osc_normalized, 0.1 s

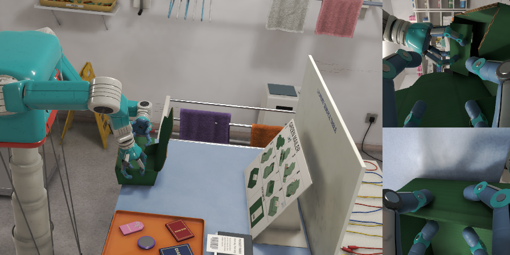R 443 -117 55, 31 7 -95, -63 76 -15, 53, tips 0 -29 122, 35 0 123, 0 37 120, -21 0 118. L 442 56 96, -7 -99 -7, -70 10 -71, 68, tips 0 37 122, 44 0 123, 0 -44 123, -43 0 123. Base. Camera 481 -1591 1087, 9 87 -49, 99 -5 9

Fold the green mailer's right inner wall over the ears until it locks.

[0.000, 0.000, 0.000, 0.000, 0.000, 0.000, 0.39, 0.000, 0.000, 0.000, 0.000, 0.000, 0.000, 0.000, 0.000, 0.000, 0.000, 0.000, 0.000, 0.000, 0.000, 0.000, 0.000, 0.000, 0.000, -0.23, 0.000, 0.000, 0.000, 0.000, 0.000, 0.000, 0.000, 0.000, 0.000, 0.000, 0.000, 0.000, 0.000, 0.000, 0.000]
